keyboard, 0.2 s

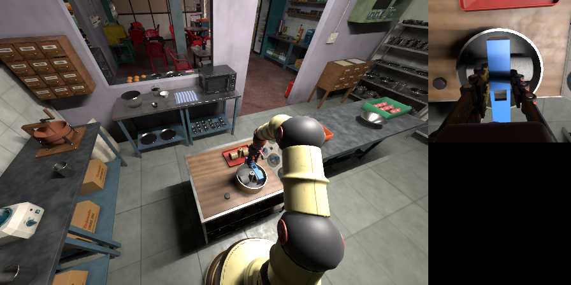R 264 817 580, 0 100 0, 94 0 34, 33. Base. Camera 1026, 0 72 69, 100 0 0

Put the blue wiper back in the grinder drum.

> f10 x33
